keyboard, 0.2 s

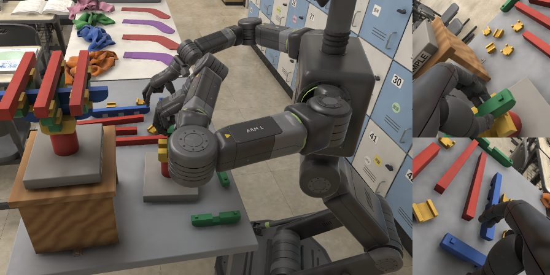R -135 701 1153, 0 100 0, -100 0 -10, 85, tips 15 -3 125, 24 97 126, 6 97 125, -10 40 66, -22 39 60. L -72 599 833, 0 100 -3, 100 1 8, 15, tips 15 -31 124, 24 -61 126, 6 -61 125, -10 -42 56, -22 -42 51. Base. Camera 1571, 3 60 80, 100 -5 0

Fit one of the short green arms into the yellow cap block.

R> x21 thumb 0 7 0 index 0 -6 0 middle 0 -8 0 L> a1 f3 j1 x15
